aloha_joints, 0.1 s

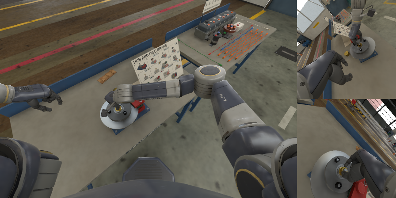R joints -5 74 -101 80 48 -48 48, 421 189 176, 0 0 -100, 60 80 0, 6, tips 15 32 124, 16 62 125, 7 43 74, -10 40 66, -21 39 59. L joints 90 49 -48 101 81 -108 -50, 352 412 310, 1 0 -100, -70 71 0, 16, tips 15 -25 124, 15 -69 126, 6 -44 74, -10 -40 66, -22 -39 59. Torso joints 728. Base. Head 0 57. Camera 103 2 756, 54 0 -84, 0 -100 0
[1.577, 0.852, -0.833, 1.756, 1.417, -1.885, -0.877, 0.17, 0.015, -0.025, 0.124, 0.015, -0.069, 0.126, 0.006, -0.044, 0.074, -0.010, -0.040, 0.066, -0.022, -0.039, 0.059, -0.084, 1.284, -1.761, 1.389, 0.838, -0.843, 0.833, 0.06, 0.015, 0.032, 0.124, 0.016, 0.062, 0.125, 0.007, 0.043, 0.074, -0.010, 0.040, 0.066, -0.021, 0.039, 0.059, 0.728, 0.000, 0.000, 0.000, 0.002, 0.999]

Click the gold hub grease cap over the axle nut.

[1.576, 0.854, -0.832, 1.755, 1.418, -1.885, -0.876, 0.17, 0.015, -0.025, 0.124, 0.015, -0.068, 0.126, 0.006, -0.044, 0.074, -0.010, -0.040, 0.066, -0.021, -0.039, 0.059, -0.073, 1.307, -1.815, 1.430, 0.994, -0.718, 0.560, 0.00, 0.017, 0.045, 0.120, 0.018, 0.051, 0.121, 0.007, 0.043, 0.073, -0.010, 0.040, 0.065, -0.021, 0.039, 0.058, 0.728, 0.000, 0.000, 0.000, 0.001, 0.999]
